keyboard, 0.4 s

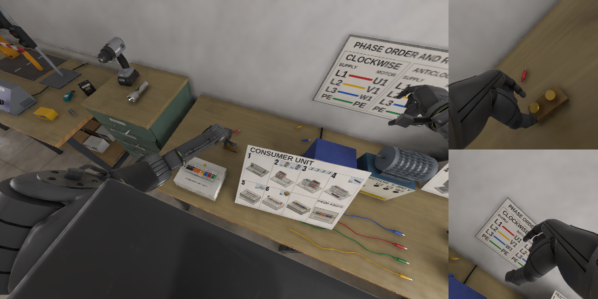R 453 311 319, 17 89 43, 33 -46 82, 42, tips 13 2 104, 13 77 105, 5 37 63, -8 34 56, -18 33 50. L 17 716 496, 0 100 0, -38 0 -93, 22, tips 13 -15 104, 13 -63 105, 6 -36 62, -8 -34 55, -17 -32 50. Base. Head 22 58. Camera 1553, 0 85 53, 100 0 0

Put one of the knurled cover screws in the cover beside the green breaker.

R> a1 x1 L> d1 f19 x11 thumb 0 -5 0 index 0 7 0
